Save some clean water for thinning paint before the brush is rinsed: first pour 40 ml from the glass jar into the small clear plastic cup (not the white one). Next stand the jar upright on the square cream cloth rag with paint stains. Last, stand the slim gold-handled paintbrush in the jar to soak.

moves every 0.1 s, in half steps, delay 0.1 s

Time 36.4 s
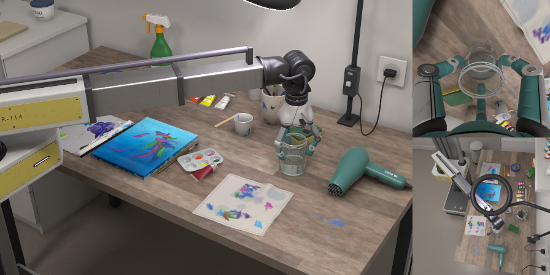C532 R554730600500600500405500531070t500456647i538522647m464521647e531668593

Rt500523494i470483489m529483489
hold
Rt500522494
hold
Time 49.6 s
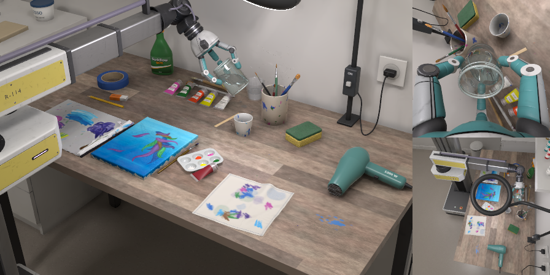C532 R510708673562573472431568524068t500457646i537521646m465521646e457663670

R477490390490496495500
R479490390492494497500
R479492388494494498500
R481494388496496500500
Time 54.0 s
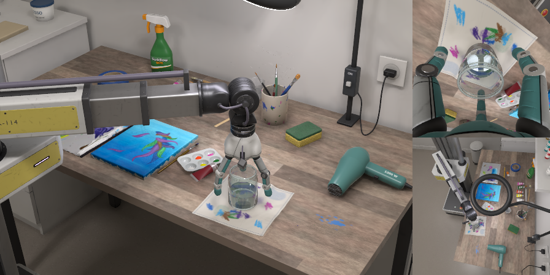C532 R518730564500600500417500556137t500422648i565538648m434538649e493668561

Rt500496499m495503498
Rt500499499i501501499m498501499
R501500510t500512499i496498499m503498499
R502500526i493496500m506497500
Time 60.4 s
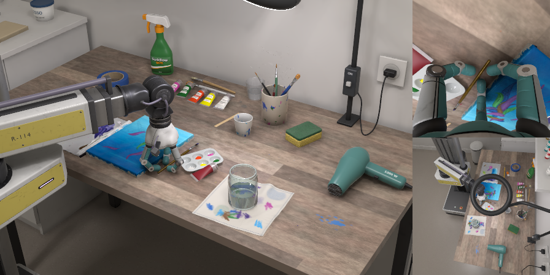C532 R464747605501600500420500561022t500481632i517510632m483510632e442685593

hold
R500500500
Ri500500502
hold
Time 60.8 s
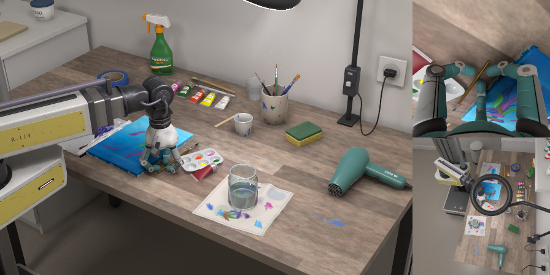C532 R464747605501600500420500561022t500481632i517509631m483510632e442686593

Rt500503501i497499501m503498501
Rt500504501i497498501
Ri497498501m503498501
Rt500503501i497498501m503498501
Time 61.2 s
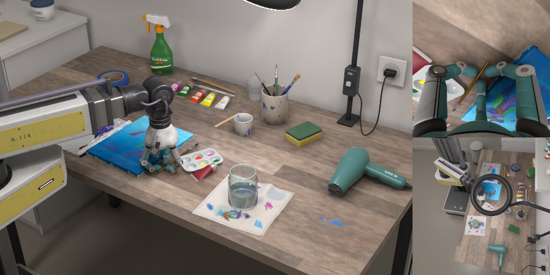C532 R464747605501600500420500561015t500485631i514508631m486508631e442686593

Rt500503501i497498501m503498501
Ri497498501m503498501
Rt500503501i497498501m503498501
Rt500498501i497498501m503498501
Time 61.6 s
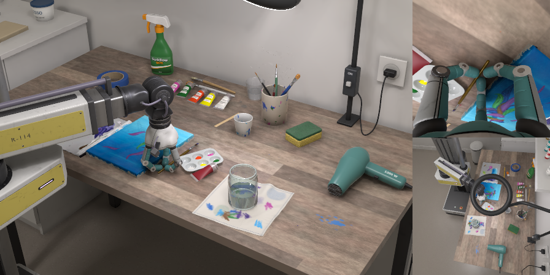C532 R464747604501600500420500561008t500488631i510506631m489506631e442686593

Ri497498501m503498501
Ri497498501m503498501
Ri497499501m503498501
Ri497499501m503498501
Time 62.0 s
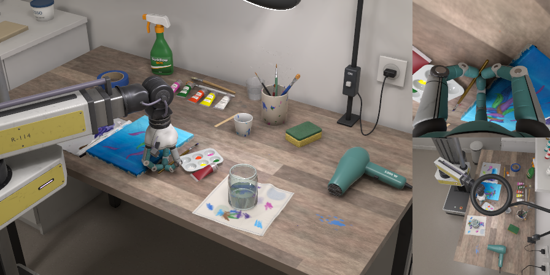C532 R464747605501600500420500560005t500486631i508504631m492504631e442686593

Ri497498501m503498501
Ri497498501m503498501
hold
Ri499500500m501500500
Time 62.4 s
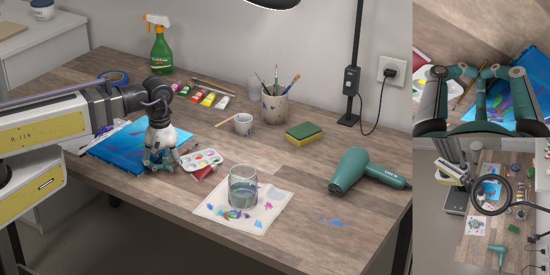C532 R464747605501600500420500560004t500486632i507503632m493503632e442686593

Rt500502499i497499498m503499498
Rt500503499i496499498m504498498
Ri496498498m504498498
hold
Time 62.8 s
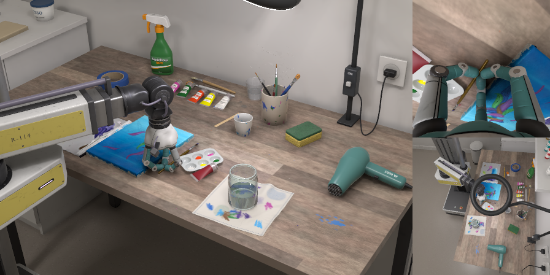C532 R464747605501600500420500560004t500486631i507504631m493504631e442686593

hold
R502498500
R502488500e502486500
R502472500e502472500
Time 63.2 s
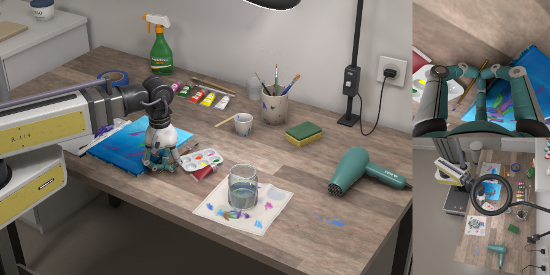C532 R464746605501600500420500561003t500487632i507504632m493504632e442685593

R500454498e502460498
R500442500e502454498
R500440500e502452500
R500440500e502454500
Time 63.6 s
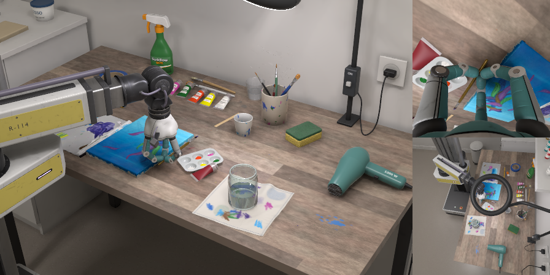C532 R464737605501600500420500561003t500487632i507503632m493504632e442675593

R500442500e502454500
R500440500e502454500
R500440500e502454500
R500448500e502454500
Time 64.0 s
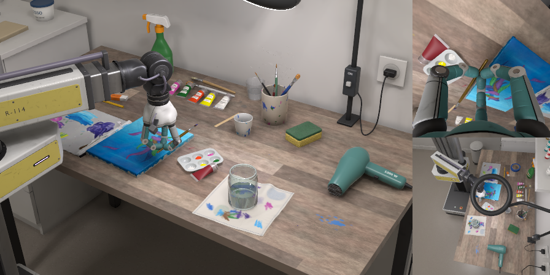C532 R464727605501600500420500560003t500487632i507503632m493504632e442665593

R500462500e502462500
hold
hold
hold
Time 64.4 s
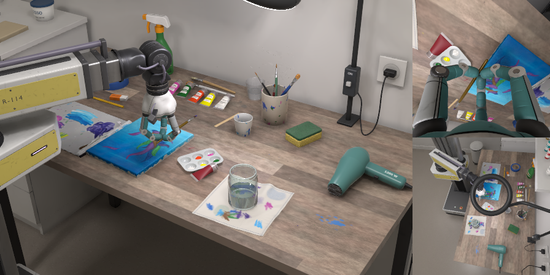C532 R464722605501600500420500561003t500487632i507503632m493504632e442661593

hold
hold
R506498496506510500500
R515498493512522503500
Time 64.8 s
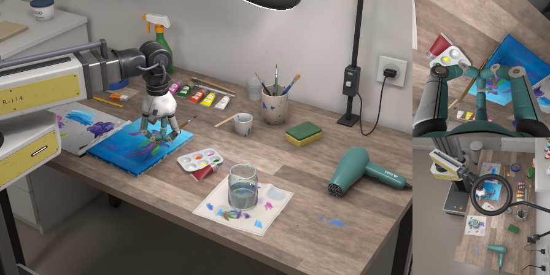C532 R465722605500600502422499562003t500487632i507503632m493504632e443661592

R523498490520536506500
R527496490526548506500
R531492486527552508500
R531488486527552512500
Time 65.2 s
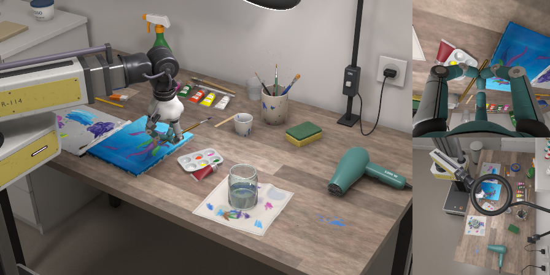C532 R470721603499598518445484582003t500487632i507503632m493504632e448661583

R533486487527550516500
R533482489527550516500
R531480488526550520500
R531478488526550522500
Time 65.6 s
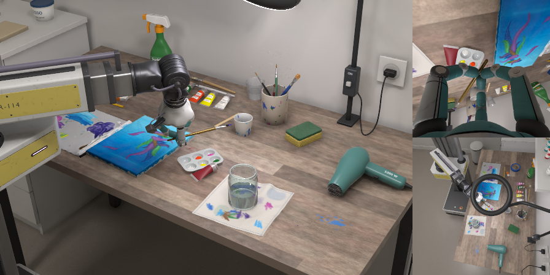C532 R477718601497592538481462591003t500487632i507503632m493504632e455661571

R533474487526548524500
R531472486526546526500
R531470486526544530500
R531468488525542532500
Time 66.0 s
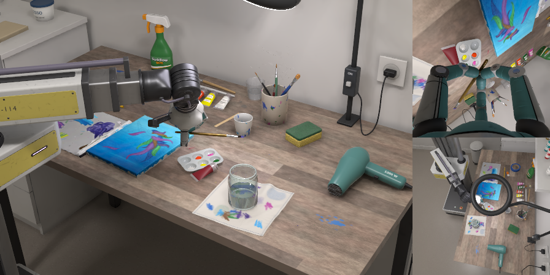C532 R483712599496583556520446582003t500487632i507503632m493504632e461661561

R533464489525540534500
R531462488525540536500
R533460487525538538500
R531458486525536540500
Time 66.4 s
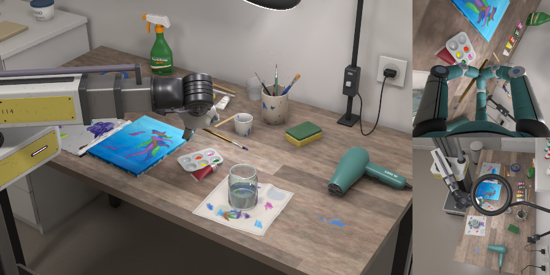C532 R490704597494570571556443560003t500487632i507503632m493504632e469661552

R533456487525534542500
R533456485523532544500
R538454481522530546500
R540452479524530546500
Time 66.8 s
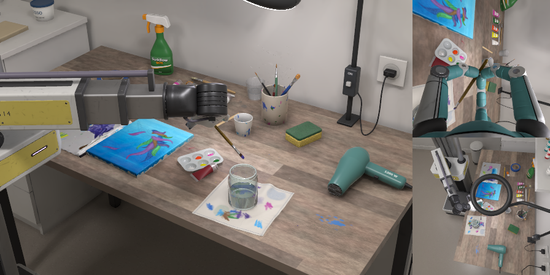C532 R497694594493554584584458535003t500487632i507503632m493504632e477661543

R542452473522528548500
R547454466522524548500
R556462446517520543500
R562472431511516537500
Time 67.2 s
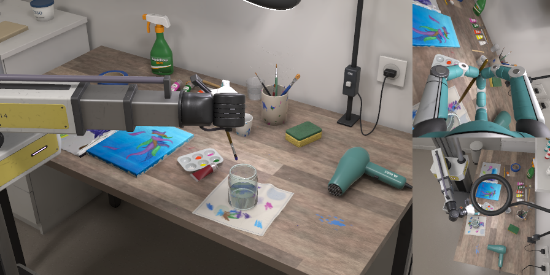C532 R508685586493539592598485514003t500487632i507503632m493504632e487661532

R558482432506510529500
R547490446502506520500
R531494460501504512500
R520496474501504508500
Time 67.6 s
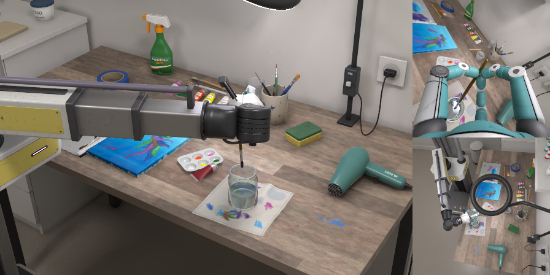C532 R518682574492535594600501508003t500487632i507503632m493504632e498661521

R509498487
R502498496
hold
hold
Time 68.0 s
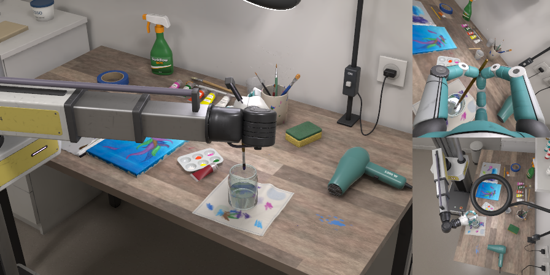C532 R519682573493534594600503507003t500487632i507503632m493504632e499661519

hold
R500500500
R500504500
R500514500e500514500
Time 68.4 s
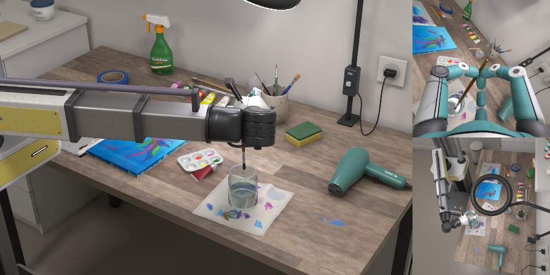C532 R519682573493534594600503507003t500487632i507503632m493504632e499661520

R500530500e500530500
R500546500e500542500
R500556500e500546502
R500558500e500546502
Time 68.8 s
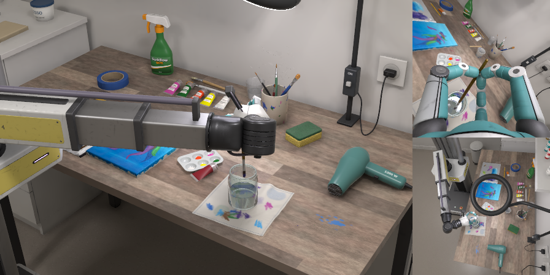C532 R519690573493535593600503507003t500487632i507503632m493504632e499669520

R500556500e500546502
R500552500e500546500
R500552500e500546500
R500552500e500546500
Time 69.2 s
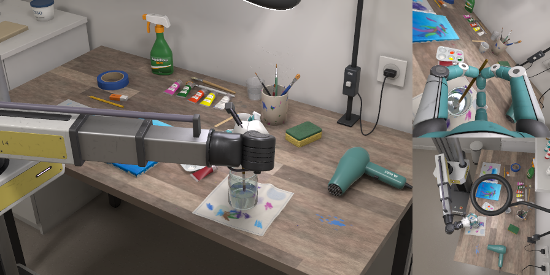C532 R519701573493536593600503507003t500487632i507503632m493504632e499679520

R500548500e500546500
R500538500e500546498
R500524498e500530496
hold
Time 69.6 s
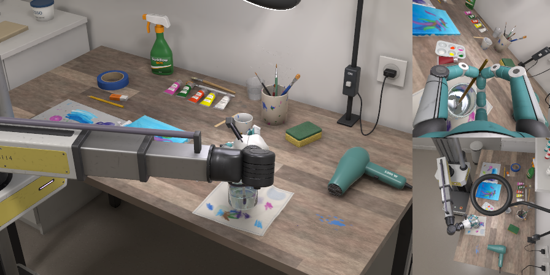C532 R519709573493534594600503507003t500487632i507503632m493504632e499688519

hold
hold
hold
hold
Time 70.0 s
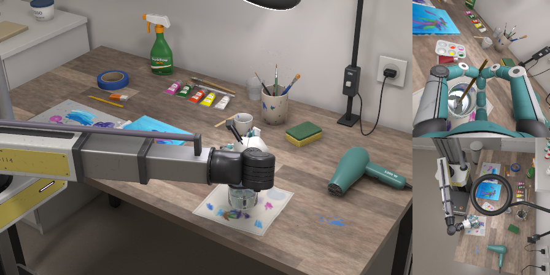C532 R519709573493534594600503507003t500487632i507503632m493504632e499687519

Rt500497502i503502502m497502502
Rt500484510i517510509m483510509
Rt500476511i528516511m473516511
Rt500476509i526515509m475515509
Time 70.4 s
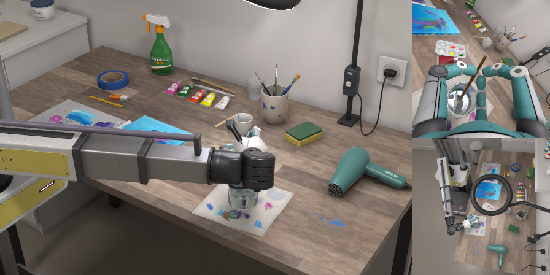C532 R519709573493534594600503507031t500473640i519511640m481511640e499688519

hold
hold
Rt500497500
Rt500499499
